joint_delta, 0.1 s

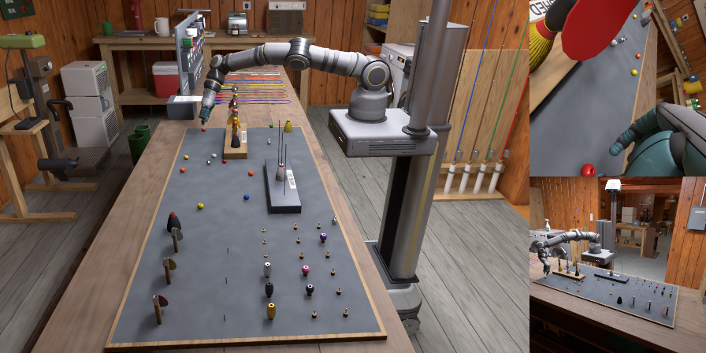R joints -1 71 -44 47 84 76 -122, 652 -66 56, 25 -7 -97, 26 96 0, 13, tips 13 21 104, 13 58 105, 5 36 62. Torso joints 581. Base. Camera 519 1308 535, -6 -88 -46, -100 7 0

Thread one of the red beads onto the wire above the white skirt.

R512527509475503489499500t500501500i500499500m500500500 B500500500
